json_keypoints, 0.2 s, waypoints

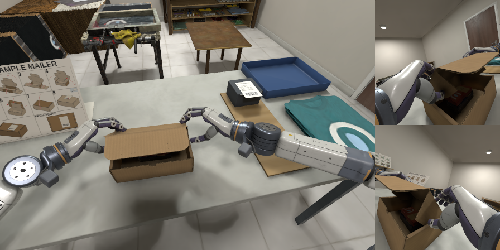R 512 -102 126, 29 73 -62, 67 31 67, 51, tips 15 11 125, 21 78 126, 4 76 125, -13 77 121, -27 79 109. L 520 111 128, 23 -75 -62, -65 35 -68, 36, tips 14 -21 124, 21 -73 125, 4 -72 125, -13 -68 121, -28 -70 110. Base. Head -12 46. Camera 129 -16 552, 68 -14 -72, -21 -98 0
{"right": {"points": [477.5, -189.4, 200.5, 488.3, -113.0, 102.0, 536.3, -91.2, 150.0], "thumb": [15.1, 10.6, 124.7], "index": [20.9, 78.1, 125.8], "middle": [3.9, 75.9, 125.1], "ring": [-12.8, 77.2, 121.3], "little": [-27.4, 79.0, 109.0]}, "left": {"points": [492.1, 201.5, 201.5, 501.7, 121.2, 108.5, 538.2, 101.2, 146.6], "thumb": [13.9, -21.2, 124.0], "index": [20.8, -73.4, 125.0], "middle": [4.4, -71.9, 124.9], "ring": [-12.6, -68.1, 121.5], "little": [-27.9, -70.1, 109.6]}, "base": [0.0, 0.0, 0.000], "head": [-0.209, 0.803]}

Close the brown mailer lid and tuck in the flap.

{"right": {"points": [478.1, -189.6, 201.1, 490.7, -112.3, 104.4, 535.2, -92.1, 148.8], "thumb": [15.2, 16.2, 124.1], "index": [21.4, 76.9, 125.2], "middle": [3.9, 76.3, 125.1], "ring": [-12.7, 77.4, 121.3], "little": [-27.4, 79.3, 109.0]}, "left": {"points": [492.0, 200.6, 200.3, 501.9, 120.3, 107.5, 537.2, 100.8, 144.1], "thumb": [14.9, -21.0, 123.9], "index": [20.8, -69.5, 125.0], "middle": [4.4, -70.7, 124.6], "ring": [-12.6, -66.3, 121.4], "little": [-27.9, -69.7, 109.6]}}
